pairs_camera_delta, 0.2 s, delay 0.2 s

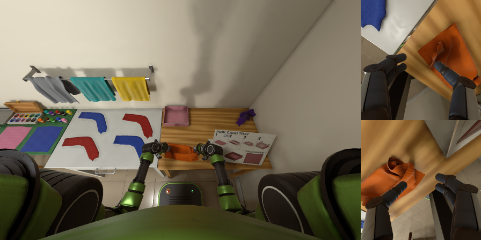R 150 268 932, 0 54 84, 78 53 -34, 58, tips 0 -37 145, 12 38 147, -12 38 147. L -126 258 936, 0 54 84, 79 -51 33, 57, tips 0 37 145, 12 -37 147, -12 -37 147. Base. Head 0 57. Camera 1020, 0 -54 -84

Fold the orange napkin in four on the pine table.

R: position x=+3 y=+22 z=+11 rotation rx=-0.1 ry=-2.2 rz=-3.3 grip=-18 thumb thumb_x=+0 thumb_y=+9 thumb_z=+0 index index_x=+0 index_y=-9 index_z=+0 middle middle_x=+0 middle_y=-9 middle_z=+0 | L: position x=+5 y=+9 z=+20 rotation rx=+0.4 ry=-3.4 rz=-5.3 grip=-15 thumb thumb_x=+0 thumb_y=-7 thumb_z=+0 index index_x=+0 index_y=+9 index_z=+0 middle middle_x=+0 middle_y=+9 middle_z=+0 | base forward=+0 left=+0 turn_left=+0.0
